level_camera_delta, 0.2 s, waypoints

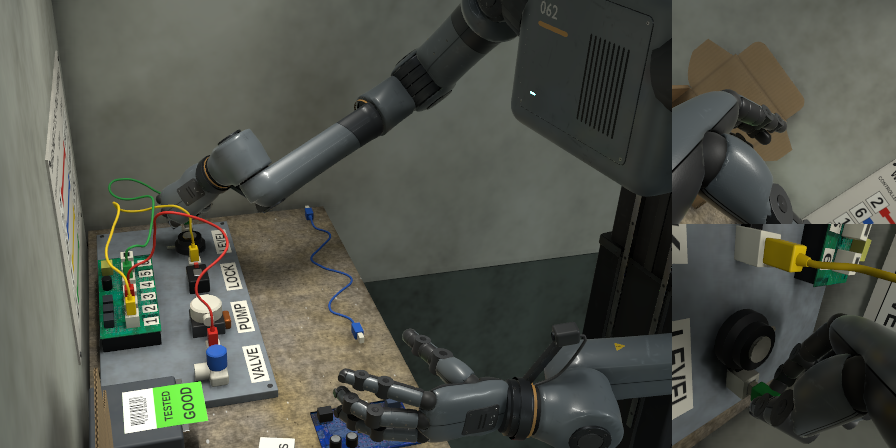R -260 716 1322, -24 54 81, -79 37 -49, 0, tips 31 34 124, 24 57 124, 6 44 66, -13 40 58. L 61 571 718, -78 -8 62, 62 4 78, 96, tips 17 13 122, 29 -106 123, 6 -107 125, -18 -107 121. Base. Camera 788, 1 49 87, 100 -2 0

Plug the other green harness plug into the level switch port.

R501502500500500500499t500529488i498473485m500500500r500500500 L500500500 B500500500
